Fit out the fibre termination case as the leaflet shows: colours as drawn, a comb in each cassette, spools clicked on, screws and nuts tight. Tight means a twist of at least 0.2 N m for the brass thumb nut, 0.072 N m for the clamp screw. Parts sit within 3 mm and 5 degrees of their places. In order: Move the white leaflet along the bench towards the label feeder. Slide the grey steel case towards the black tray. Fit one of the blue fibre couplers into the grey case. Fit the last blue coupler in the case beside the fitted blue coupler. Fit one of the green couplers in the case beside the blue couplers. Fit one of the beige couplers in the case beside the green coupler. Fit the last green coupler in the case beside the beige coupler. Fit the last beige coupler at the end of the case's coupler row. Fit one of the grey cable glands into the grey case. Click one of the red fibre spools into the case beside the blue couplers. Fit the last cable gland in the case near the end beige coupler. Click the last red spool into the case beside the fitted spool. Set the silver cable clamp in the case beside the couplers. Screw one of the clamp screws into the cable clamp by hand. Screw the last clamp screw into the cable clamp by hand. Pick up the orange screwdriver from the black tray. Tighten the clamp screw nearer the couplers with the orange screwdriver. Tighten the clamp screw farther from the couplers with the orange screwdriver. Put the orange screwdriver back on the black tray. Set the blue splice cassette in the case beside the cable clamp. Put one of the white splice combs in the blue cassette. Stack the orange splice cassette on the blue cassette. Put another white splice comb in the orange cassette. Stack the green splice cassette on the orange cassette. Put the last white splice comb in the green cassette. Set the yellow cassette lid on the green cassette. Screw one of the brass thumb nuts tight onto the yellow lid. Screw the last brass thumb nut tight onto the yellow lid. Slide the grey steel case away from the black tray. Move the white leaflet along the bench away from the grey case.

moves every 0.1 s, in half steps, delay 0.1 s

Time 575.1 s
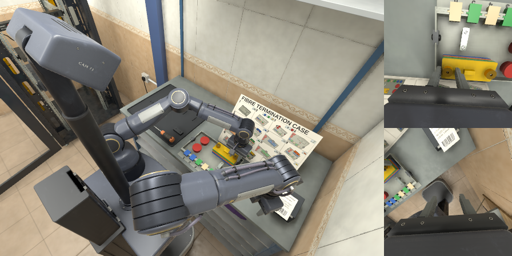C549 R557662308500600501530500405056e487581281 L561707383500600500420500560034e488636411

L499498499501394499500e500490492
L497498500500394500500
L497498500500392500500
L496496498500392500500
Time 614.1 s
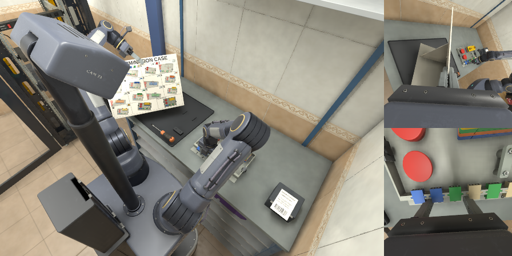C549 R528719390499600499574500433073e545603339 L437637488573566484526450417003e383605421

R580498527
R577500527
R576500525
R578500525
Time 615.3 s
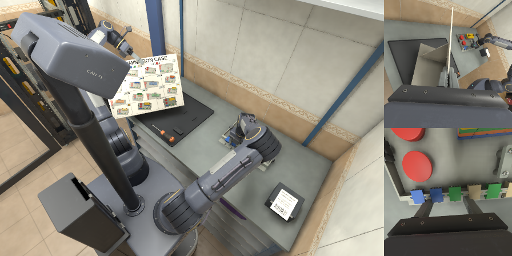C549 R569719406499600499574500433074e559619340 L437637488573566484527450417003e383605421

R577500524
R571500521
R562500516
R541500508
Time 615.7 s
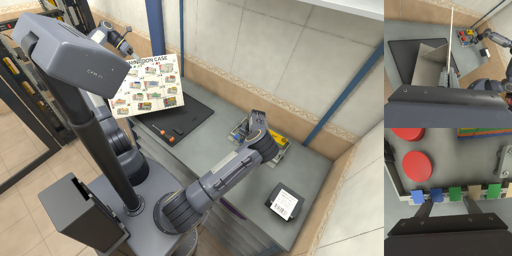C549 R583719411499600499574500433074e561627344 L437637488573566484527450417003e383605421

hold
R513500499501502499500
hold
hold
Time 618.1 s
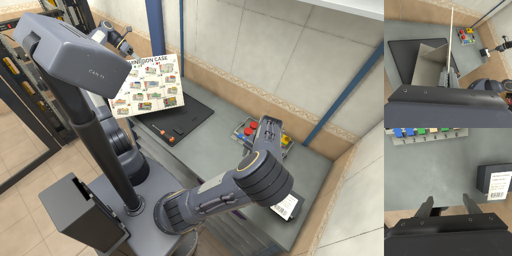C549 R570678358501600501573500432074e537587294 L438637488573566483526450417003e383605420

R471470399 L573498440499516499500
R472470400 L584498432497518500500
R471470399 L589500428499520501500
R472470400500502500500 L587500429500522500500
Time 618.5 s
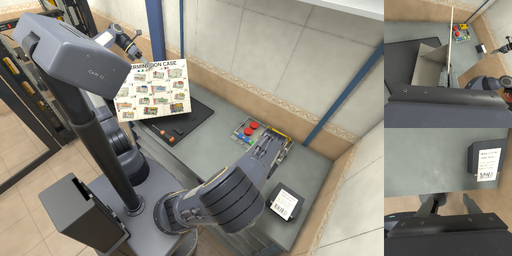C549 R564671337501600501573500432074e516581282 L452637477571566475517450415003e386600417

R472470400 L587500429500522500500
R472470403e403500487 L589500428499520499500e518496508
R476478424 L584498429497518500500e518500513
R483484444 L587500429497520500500e522504521
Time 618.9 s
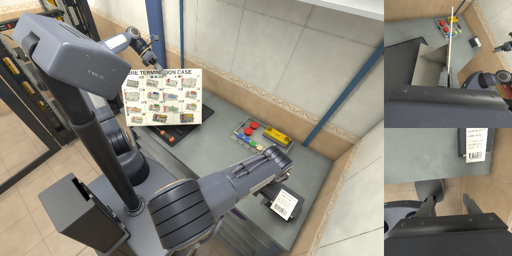C549 R558665316501600501573500431074e494580276 L472638462566566465504451413003e391597417

R494492470 L589500431500520500500e530508526
L587500432500520500500e533510529
R500498497 L586500431499520499500e540512534
L586500431497520500500e545516537
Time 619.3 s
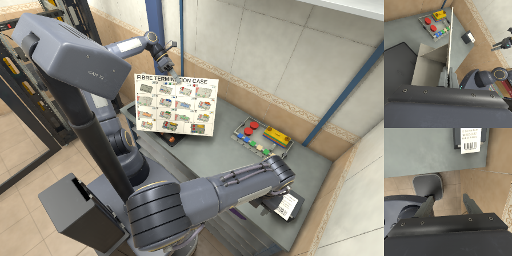C549 R556663309501600501573500431074e488581276 L491639447560567455491451414003e397599422

L587500429499520501500e555518539
L586500431500520500500e562520537
L587500429499520499500
L583500431499520499500
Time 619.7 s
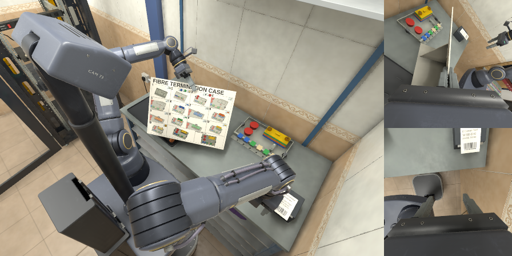C549 R556663309501600501573500431074e488581276 L510640432552567447477451416003e409602430

L586500431499520499500
L584500432497518500500
L586500431499518501500
L586500431500520500500
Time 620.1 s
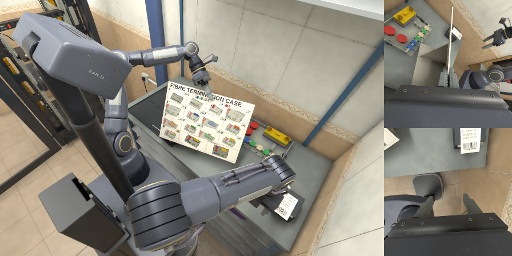C549 R556663309501600501573500431074e488581276 L529640418543566439465450421003e428607435

L583502431499520499500
L584502429499520499500
L584502432499518499500
L581504435499518499500
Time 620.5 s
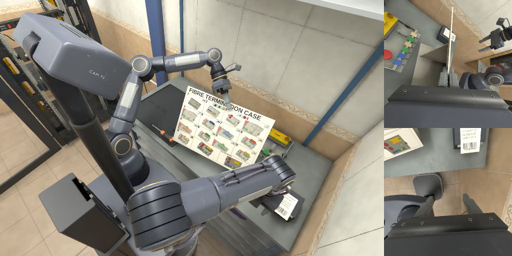C549 R556663309501600501573500431074e488581276 L548641403533567433453450427003e451612433

L564522448497514500500
L544542462499510501500
L519554482e527534502
L503558494
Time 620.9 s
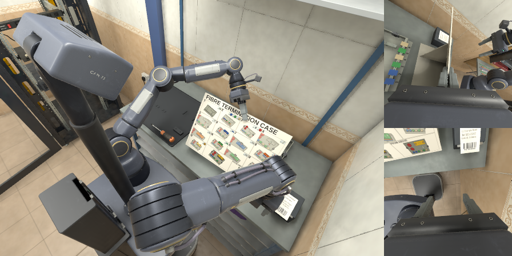C549 R556663308501600501573500431074e488581276 L563647391525566430445450433003e471620426

L496552501
L496546501
L496532501
L496520501
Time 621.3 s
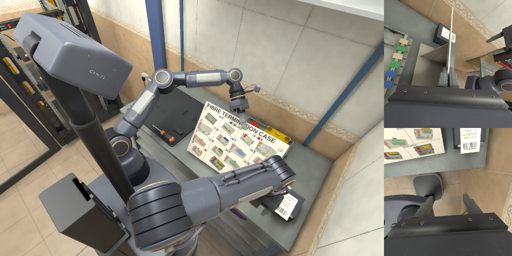C549 R556663308501600501573500431074e488581276 L564658391526566430445450433003e471624429

L497508500
L496502498
hold
hold
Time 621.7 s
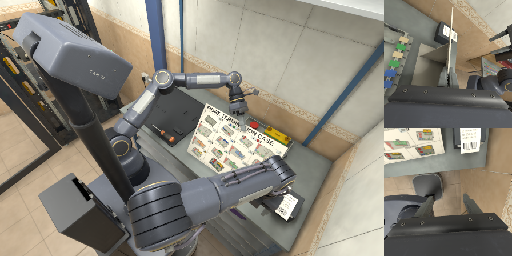C549 R556663308501600501573500431074e488581276 L564661391526566430445450433003e471625430

hold
hold
R496498501
hold
hold
hold
L497498500
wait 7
L497498500500500500540
L497498500500500500540
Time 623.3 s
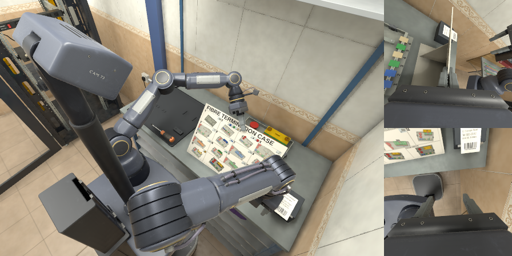C549 R556663309501600501573500431074e488581276 L564661391525566430445450433003e471625430

L497498500500500500540
L497498500500500500538
hold
hold
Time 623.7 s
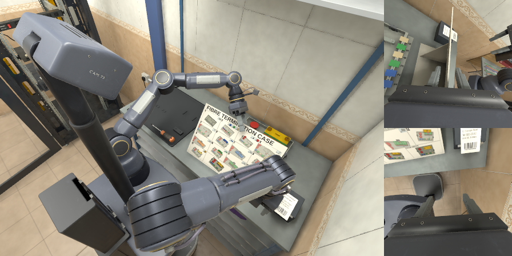C549 R556663309501600501573500431074e488581276 L564661391526566430445450433044e471625430

L499494499
L503474506
L504448510
L490426498
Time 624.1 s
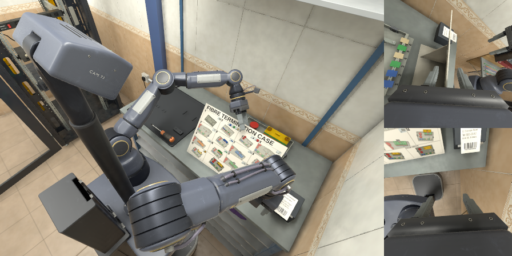C549 R556663309501600501573500431074e488581276 L565658392525566430445450433046e471625429

L467422485
L429440479
L399470480
L386486481
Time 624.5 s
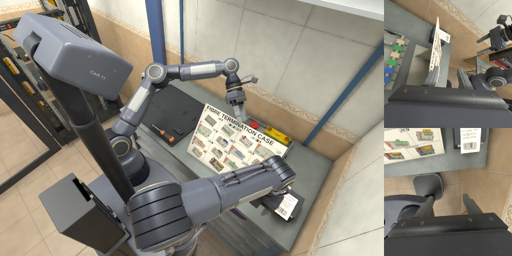C549 R556663309501600501573500431074e488581276 L555644389526567430445450433046e465616429

L390490479
L397490481e405470512
L416492483e422478507
L449496490e456486500
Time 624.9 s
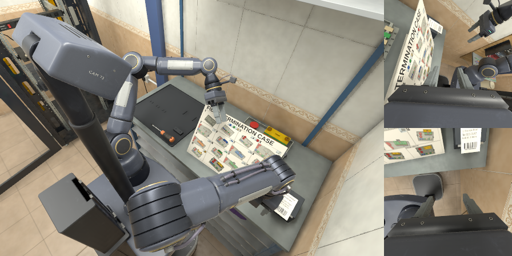C549 R555663309501600501573500431074e488581276 L532642385526567430445451433046e442607433

hold
R499500499
hold
hold
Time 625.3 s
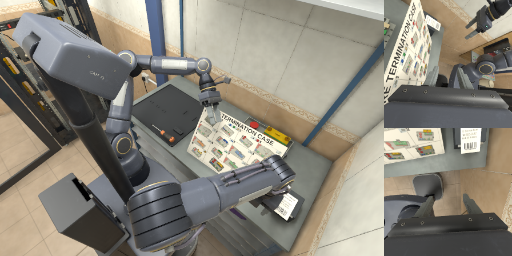C549 R556663309501600501573500431074e488581276 L529642384525567430445450433046e436605433

hold
L494498500
L494498503
L496498501
hold
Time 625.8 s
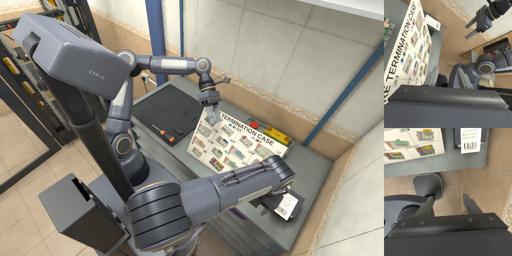C549 R555663309501600501573500431074e488581276 L528642384525567430445450433046e436605433

hold
hold
hold
hold
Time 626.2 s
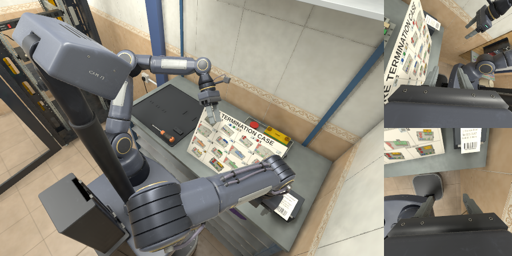C549 R555663309501600501573500431074e488581276 L528642384525567430445450433046e436605433

hold
hold
hold
hold
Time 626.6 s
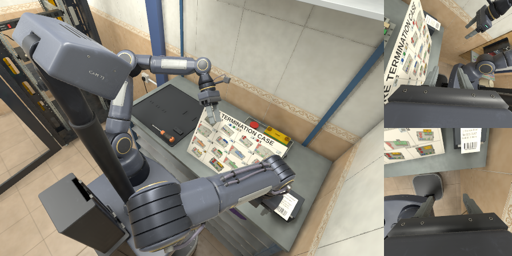C549 R555663309501600501573500431074e488581276 L528642384525567430445450433046e436605433

done
